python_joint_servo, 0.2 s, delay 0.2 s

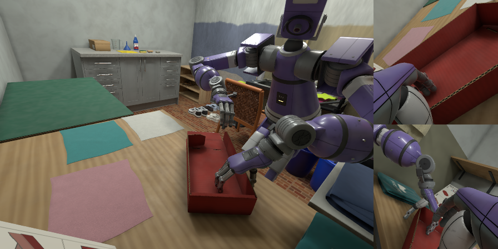R joints 93 56 -87 131 8 -24 61, 446 9 107, 33 48 -82, 47 67 58, 55, tips 15 12 125, 21 82 125, 4 82 125, -12 82 121. L joints 84 51 -61 98 64 -57 8, 567 185 19, -2 1 -100, -83 56 2, 85, tips 15 3 124, 21 -97 125, 4 -98 125, -13 -97 122. Torso joints 373. Base. Camera 936 391 406, -54 -70 -46, -81 58 8
right.servo_j([1.616, 0.969, -1.526, 2.290, 0.146, -0.423, 1.061])
right.gripper.move(0.055)
right.move_thumb(0.015, 0.012, 0.125)
right.move_index(0.021, 0.082, 0.125)
right.move_middle(0.004, 0.082, 0.125)
right.move_ring(-0.012, 0.082, 0.121)
left.servo_j([1.461, 0.893, -1.062, 1.706, 1.110, -0.987, 0.134])
left.gripper.move(0.085)
left.move_thumb(0.015, 0.003, 0.124)
left.move_index(0.021, -0.097, 0.125)
left.move_middle(0.004, -0.098, 0.125)
left.move_ring(-0.013, -0.097, 0.122)
torso.move(0.373)
base.move(0.000, 0.000, 0.000)

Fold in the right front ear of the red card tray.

right.servo_j([1.474, 0.900, -1.489, 2.362, 0.016, -0.556, 1.076])
right.move_thumb(0.014, 0.011, 0.125)
left.servo_j([1.464, 0.881, -1.071, 1.686, 1.118, -1.003, 0.125])
left.gripper.move(0.087)
left.move_thumb(0.015, 0.002, 0.124)
left.move_index(0.021, -0.098, 0.125)
left.move_middle(0.004, -0.100, 0.126)
